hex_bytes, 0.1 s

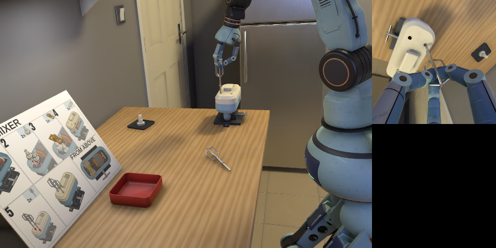R 114 307 1339, -26 96 8, -93 -27 24, 0, tips 0 -1 144, 8 5 141, -8 5 142. Base. Camera 550, -3 37 93, 100 7 0

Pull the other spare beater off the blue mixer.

8408437938387F27DDE53800800800800800800800800800800800800
